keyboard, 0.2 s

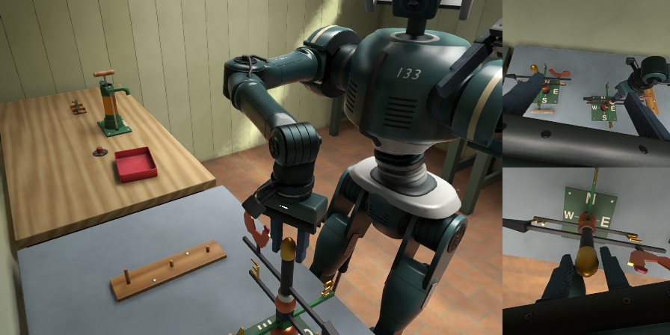R 65 477 532, 0 100 -1, -82 1 58, 38. L 268 157 423, -71 63 -33, -39 4 92, 110. Base. Camera 761, 0 50 87, 100 0 0

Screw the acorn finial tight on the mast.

R> x12
